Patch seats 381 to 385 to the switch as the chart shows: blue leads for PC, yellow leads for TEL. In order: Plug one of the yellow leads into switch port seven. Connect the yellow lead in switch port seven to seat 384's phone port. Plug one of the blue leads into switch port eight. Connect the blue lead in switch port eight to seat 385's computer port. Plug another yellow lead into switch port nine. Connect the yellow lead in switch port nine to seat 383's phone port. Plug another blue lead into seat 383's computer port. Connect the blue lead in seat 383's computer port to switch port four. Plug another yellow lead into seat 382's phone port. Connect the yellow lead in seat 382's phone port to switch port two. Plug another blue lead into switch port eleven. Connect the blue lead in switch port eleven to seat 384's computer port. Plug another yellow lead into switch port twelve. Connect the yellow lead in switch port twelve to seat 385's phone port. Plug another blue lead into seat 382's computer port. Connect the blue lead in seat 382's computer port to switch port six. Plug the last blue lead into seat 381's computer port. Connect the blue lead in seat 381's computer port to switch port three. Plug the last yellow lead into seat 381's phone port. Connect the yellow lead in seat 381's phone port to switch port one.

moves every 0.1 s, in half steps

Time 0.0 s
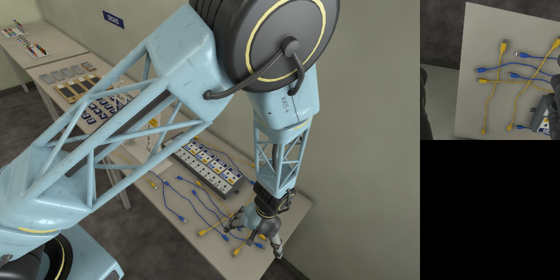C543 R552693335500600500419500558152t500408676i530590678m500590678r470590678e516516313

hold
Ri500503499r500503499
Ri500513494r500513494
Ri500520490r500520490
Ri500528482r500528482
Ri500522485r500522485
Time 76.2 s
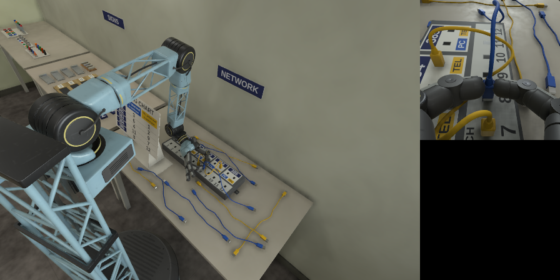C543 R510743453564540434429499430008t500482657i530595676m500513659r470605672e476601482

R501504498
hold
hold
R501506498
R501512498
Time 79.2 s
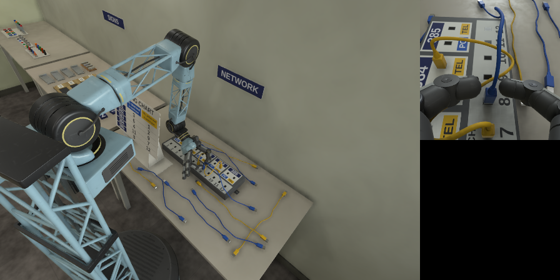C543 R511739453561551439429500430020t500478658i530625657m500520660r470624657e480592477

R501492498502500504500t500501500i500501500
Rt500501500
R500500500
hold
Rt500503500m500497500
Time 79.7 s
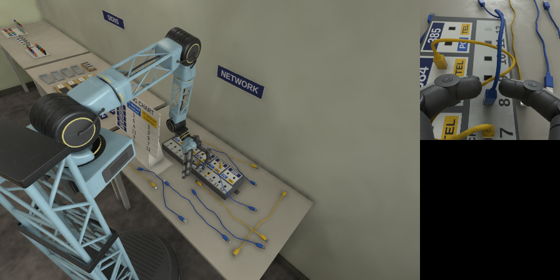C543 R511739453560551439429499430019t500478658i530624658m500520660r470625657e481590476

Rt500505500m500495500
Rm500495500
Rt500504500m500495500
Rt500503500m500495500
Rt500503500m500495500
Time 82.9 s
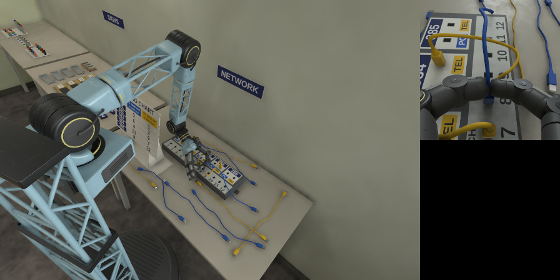C543 R511742453560552439429500430000t500487656i530596676m500509658r470595677e481592477

R499504502
R500500500
R500498500
Ri500498500
hold
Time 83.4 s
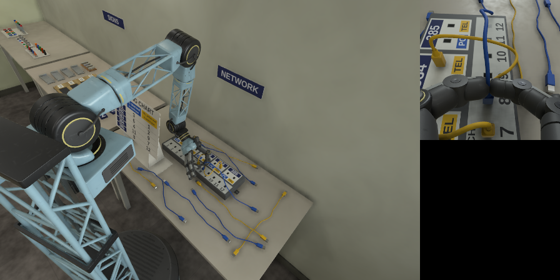C543 R510741453560551439429500430000t500487657i530594676m500508659r470595677e481591477

Ri500499500
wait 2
Rt500507496i500506497m500487492r500505497
Rt500498499i500516491m500500497r500516491
Rt500490502i500523487m500511501r500523486
Rt500489502i500519488m500513501r500517489
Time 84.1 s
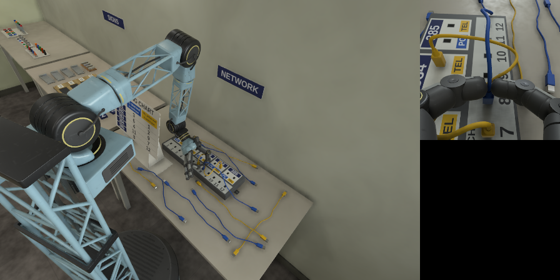C543 R510741453560551439429500430007t500483657i530613667m500513659r470612667e481592477

Rt500489501i500514490m500513501r500515488
Rt500495500i500510492m500507501r500510492
Rm500502500
hold
Rm500499500
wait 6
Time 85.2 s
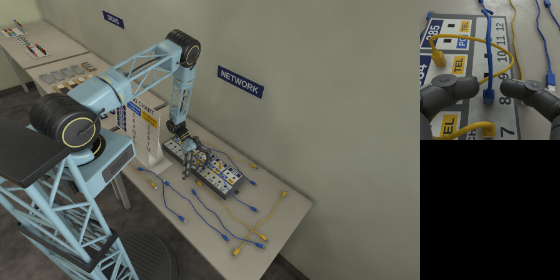C543 R511741453560551439429500430023t500476658i530625657m500522660r470624657e481592477

R494496506t500498500m500502500
R488490512
R478484522m500502500
R471476530
R462454541
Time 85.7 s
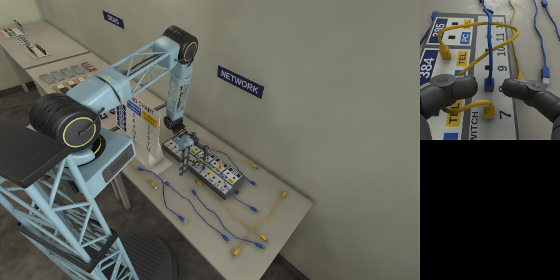C543 R506737458560551439429500430027t500474658i530625657m500524660r470624657e478589478

R459432543
R469410533
R485398517499500502500
R509392505492492509500
R525394501485484517500e512402451
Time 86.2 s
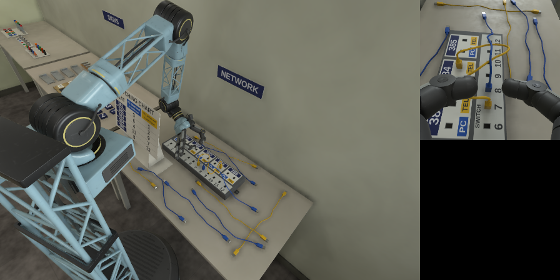C543 R502712464561552440432494427027t500474658i530625657m500524660r470624657e474568475

R535410500480474523500
R544426500476466530500
R548444500473464531500
R553454501473462531500
R561468499474460529500
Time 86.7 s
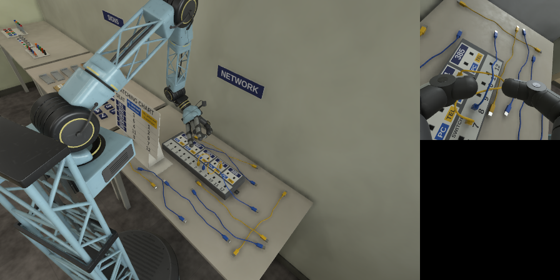C543 R514695465564557448464462415027t500474658i530625657m500524660r470624657e478549462

R569478496475458527500
R578488493478456526500
R584496491479456525500
R587504486480454523500
R588510484481452521500e535486448
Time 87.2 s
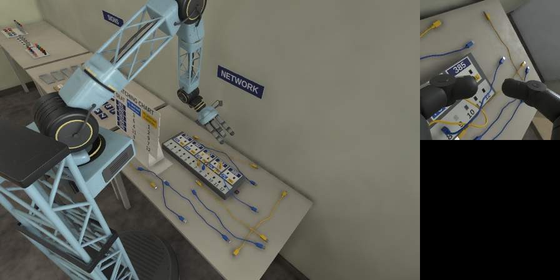C543 R535694462568562462510441420027t500474658i530625657m500524660r470624657e485542450

R587514479482452522500
R583518472482452519500
R576520468482450519500
R570522464482450519500
R565524457481452521500
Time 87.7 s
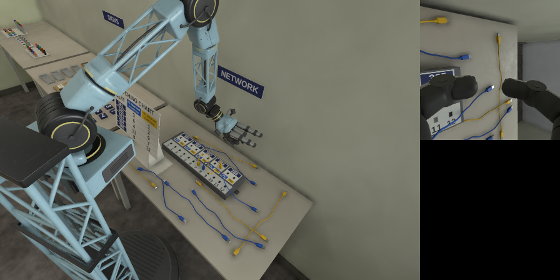C543 R556699455568570480552434446027t500474658i530625657m500524660r470624657e493540437

R557528450479452520500
R549530448479452520500e534500450
R539532444481452521500
R533532440481454521500
R527534437479454520500
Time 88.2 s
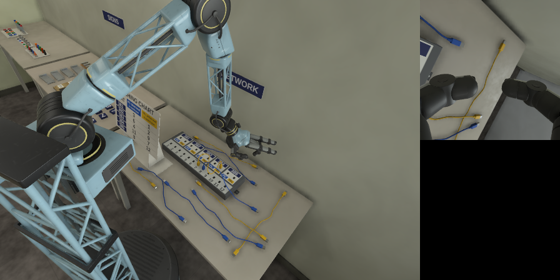C543 R567708441559580493579440488027t500474658i530625657m500524660r470624657e501540426

R521536440480454523500
R517538438480454523500
R513538438481454524500
R507540437481452524500
R505542440483452525500
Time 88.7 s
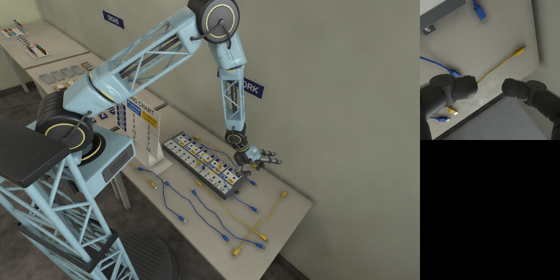C543 R570718425543590499585460535027t500474658i530625657m500524660r470624657e507544417

R504546442484454523500
R503552444486454524500
R503556451488452525500
R504560458489452526500
R506566462490452524500
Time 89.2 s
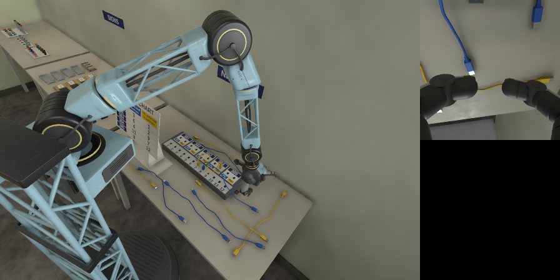C543 R570733412520598502567485573027t500474658i530625657m500524660r470624657e516554407

R504570461492452525500
R502570457492454525500
R501562459493464519500e530566473
R498552468496474514500e521554484
R497528485498486508500e512530488
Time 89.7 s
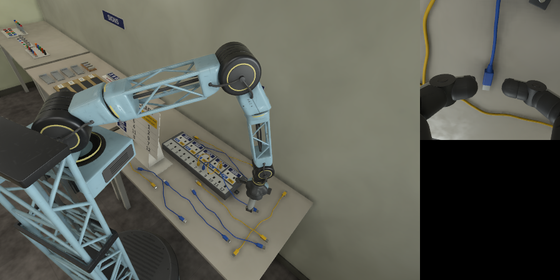C543 R570749402502600500540499592027t500474658i530625657m500524660r470624657e525572399

R500510493e503508495
R501498498
hold
hold
R500500500
R503508502500504500500
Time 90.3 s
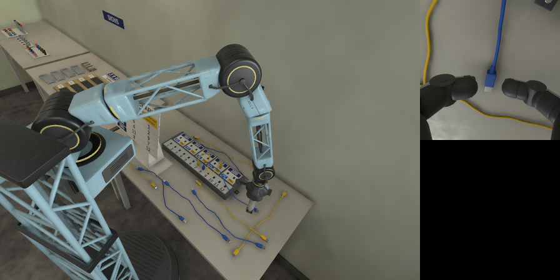C543 R570750402501600500540500592027t500474658i530625657m500524660r470624657e526573399

R511522502500510500500
R513538501500514500500
R513548498500516500500
R510544499500514500500
R504530500
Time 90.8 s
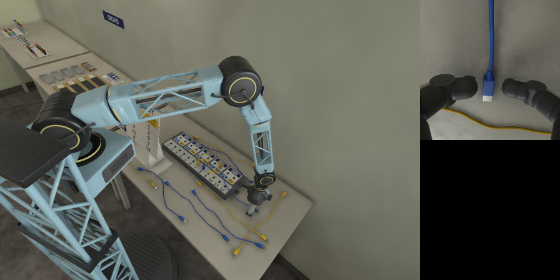C543 R573759402501600499550500586027t500474658i530625657m500524660r470624657e528583400

R500516500
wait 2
R498504499
R498506499
Rm500501501
Rt500499501
hold
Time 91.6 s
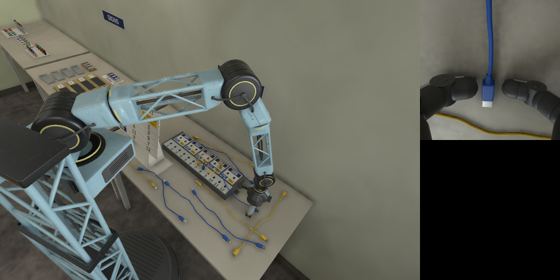C543 R573761402501600499551500586027t500474657i530625657m500524659r470624657e528584400

Rt500499502m500501502
Rt500501501m500500501
R500502500t500504501m500496501
R500500500
Rt500504500m500496500
Rt500503500m500495500
R499500502t500503500m500495500
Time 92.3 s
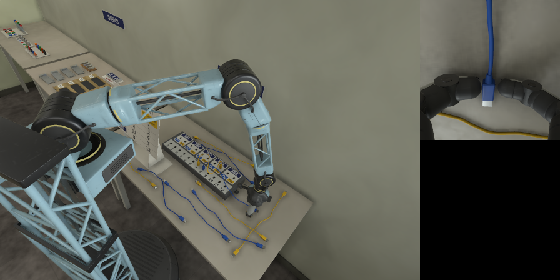C543 R573761401501600499551500586017t500478658i530625657m500518660r470624657e528584400

Rt500503500
R499500502t500503500m500495500
Rt500499500m500499500
Ri500499501r500499501
Ri500498502r500498502
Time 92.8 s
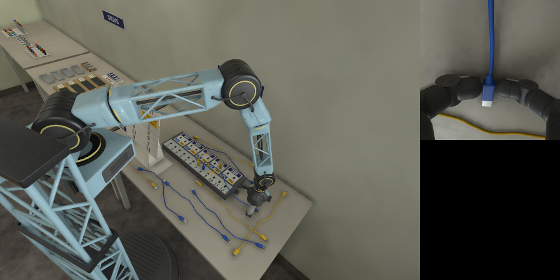C543 R573761402501600499551500586013t500479658i530625657m500515660r470624657e528584400

R500500500499500497500t500501500m500499500r500497503
R504500498496502491500i500498502r500496503
R508500493492502482500i500498502r500498502
R510502492488502470500
R510502492484504463500m500498499r500498502
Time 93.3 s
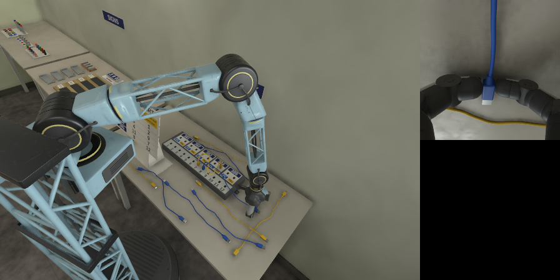C543 R575761400517598493552497586012t500480657i530622659m500515660r470621660e526583408

R507502495484504460500i500499501r500499500
R507504495483504462500
R510504492484504468500
R511506493489504475500
R508506493492502486500
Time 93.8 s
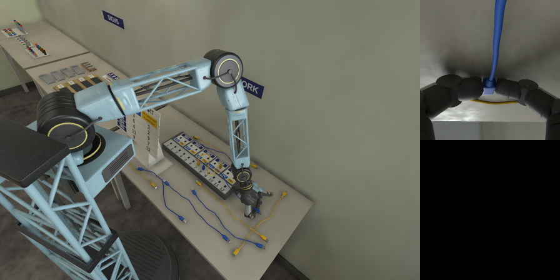C543 R578760399542589482553492584011t500481656i530622659m500515660r470615665e518588432

hold
R501506498
R500506500498500499500
hold
hold
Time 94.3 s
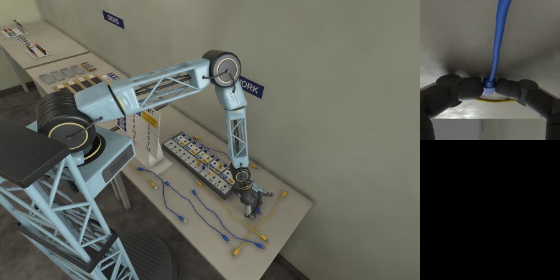C543 R578760399543588481553492584011t500481657i530623659m500515660r470615665e517590435

hold
hold
R500508500t500503500i500498502m500492496r500505496
R500510500t500508497i500496504m500484491r500503497
Rt500514494i500493506m500476485r500499500
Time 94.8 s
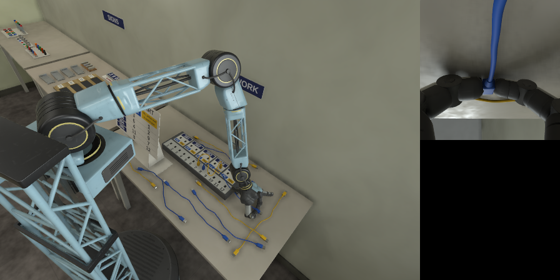C543 R578760399543588481553492584009t500481656i530622659m500513659r470615665e517590435

Rt500515493i500490508m500476484r500496503
Ri500489508r500497502
Rr500499501
R499510497i500492506r500499500
hold
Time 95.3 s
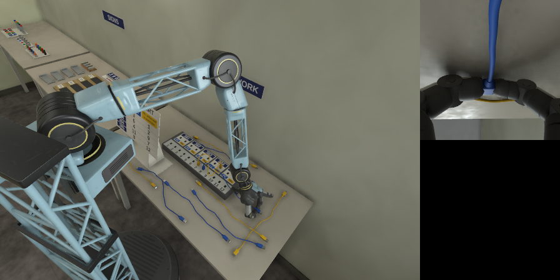C543 R578760399544588482553491584008t500482656i530620661m500513659r470606671e517589434

hold
R498486496
R497460498498502503500
R492432514501508514500i500492506r500505497
R481418533507514527500i500492505
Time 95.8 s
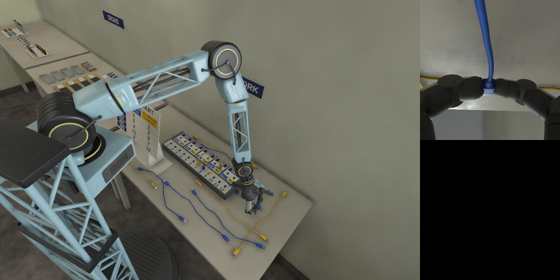C543 R577750400537591481556494582008t500482657i530612667m500513659r470604673e516581434

R473416547511518537500i500492505
R464422553515520541500i500492505
R456432563519518543500i500492505e492432463
R451442569521514547500
R449450575527510548500
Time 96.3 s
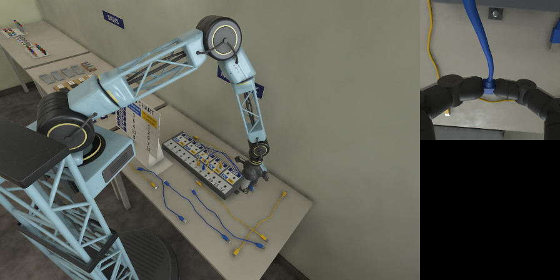C543 R565733416500600493568505573008t500482657i530601674m500513659r470607671e512561426

R454452575530508548500
R458452573533506547500
R456452572537504545500
R457458565539504544500
R458466561543504541500
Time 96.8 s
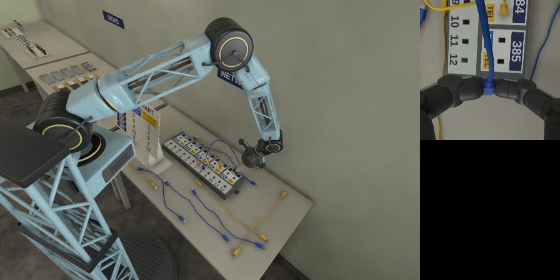C543 R553721436463590523568510573008t500482657i530600675m500513659r470608671e518559408

R457482554544506540500
R457496549546508536500
R462516545546510532500
R470536540544510528500e541608426
R482568527529508517500e532612456
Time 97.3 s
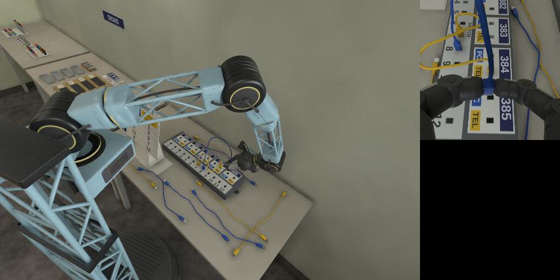C543 R543724448444563554570502571008t500482657i530600675m500513659r470608671e528577388

R493592512514504508500
R496588502
R498566499
R500534500
R500512500
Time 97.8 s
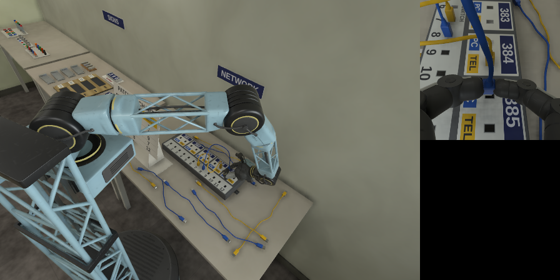C543 R542741449443559557571501570008t500482657i530600675m500513659r470608671e532597386

hold
R499500502
R499500502
R501504503
R504510505497502501500
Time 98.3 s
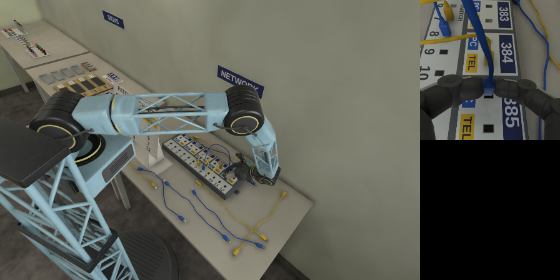C543 R542741449443560557571501570008t500482657i530600675m500513659r470608671e532598386

R502512504
R501508503
R500506500498500499500
R500508500
R500510500
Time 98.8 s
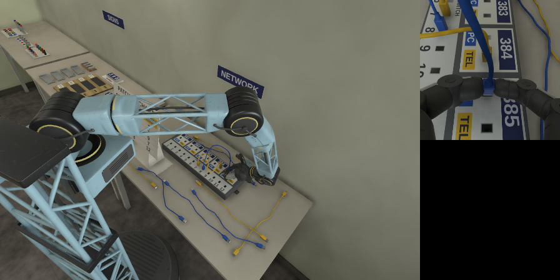C543 R543744450444561556572502570008t500482657i530600675m500513659r470608671e532600387

R498508499
R498504499
hold
R499502502
hold
hold
